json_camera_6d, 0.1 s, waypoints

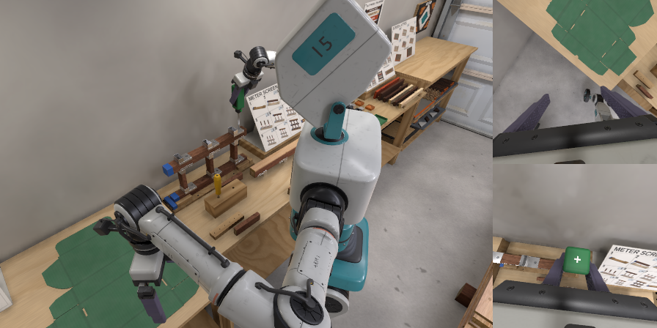R -43 -290 1340, -34 42 84, 73 -44 52, 42. L -179 271 670, 0 77 64, -2 -64 77, 128. Base. Camera 1020, -1 -77 -64
{"right": {"position": [-0.043, -0.290, 1.340], "rotation": [-0.591, -0.792, 0.153, 0.729, -0.443, 0.521], "gripper": 0.042}, "left": {"position": [-0.179, 0.271, 0.670], "rotation": [-1.000, 0.012, -0.010, -0.016, -0.642, 0.766], "gripper": 0.128}, "base": [0.000, 0.000, 0.000]}

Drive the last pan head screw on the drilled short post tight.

{"right": {"position": [-0.043, -0.284, 1.348], "rotation": [-0.599, -0.785, 0.158, 0.723, -0.446, 0.528], "gripper": 0.032}, "left": {"position": [-0.180, 0.270, 0.670], "rotation": [-1.000, 0.013, -0.010, -0.016, -0.641, 0.767], "gripper": 0.128}, "base": [0.000, 0.000, 0.000]}
